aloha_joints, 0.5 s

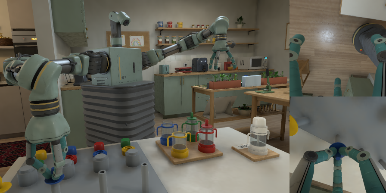R joints 73 79 -73 72 -127 107 86, 410 -636 119, 0 0 -100, 61 80 0, 6, tips 0 -11 146, 10 5 146, -10 6 146. L joints 117 47 -100 81 -119 128 -102, 526 338 337, 0 0 -100, 0 -100 0, 142, tips 0 82 147, 71 -41 147, -71 -41 147. Torso joints 323. Base. Camera 858 -842 373, -60 78 -17, 80 60 -4
[2.048, 0.826, -1.753, 1.414, -2.083, 2.242, -1.784, 1.00, 0.000, 0.082, 0.147, 0.071, -0.041, 0.147, -0.071, -0.041, 0.147, 1.267, 1.381, -1.280, 1.260, -2.221, 1.874, 1.495, 0.05, 0.000, -0.011, 0.146, 0.010, 0.005, 0.146, -0.010, 0.006, 0.146, 0.323, 0.000, 0.000, 0.000]

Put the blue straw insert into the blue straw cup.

[2.048, 0.827, -1.753, 1.414, -2.083, 2.242, -1.784, 1.00, 0.000, 0.082, 0.147, 0.071, -0.041, 0.147, -0.071, -0.041, 0.147, 1.458, 1.381, -1.288, 1.261, -2.387, 2.142, 1.352, 0.00, 0.000, 0.001, 0.140, -0.005, -0.003, 0.137, 0.005, -0.003, 0.136, 0.323, 0.000, 0.000, 0.000]
